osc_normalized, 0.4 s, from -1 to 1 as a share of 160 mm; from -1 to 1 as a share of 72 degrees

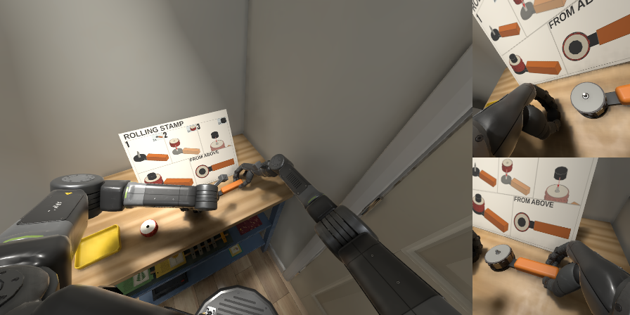R 534 110 18, -37 43 -83, 76 65 0, 22, tips 15 29 124, 24 66 125, 7 66 125, -11 43 56, -22 42 50. L 379 254 15, 0 0 -100, -40 -92 0, 22, tips 15 -27 124, 24 -63 126, 6 -65 125, -10 -43 56, -22 -42 51. Base. Camera 72 19 661, 68 15 -71, 22 -98 0

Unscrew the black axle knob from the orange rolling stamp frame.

[0.000, 0.000, 0.000, 0.000, 0.000, 0.000, 0.84, 0.000, 0.000, 0.000, 0.000, 0.000, 0.000, 0.000, 0.000, 0.000, 0.000, 0.000, 0.000, 0.000, 0.000, 0.000, 0.000, 0.000, 0.000, 0.000, 0.000, 0.000, 0.52, -0.007, 0.074, 0.013, 0.008, -0.049, 0.010, -0.008, -0.033, 0.007, 0.000, 0.000, 0.000, 0.000, 0.000, 0.000, 0.000, 0.000, 0.000]
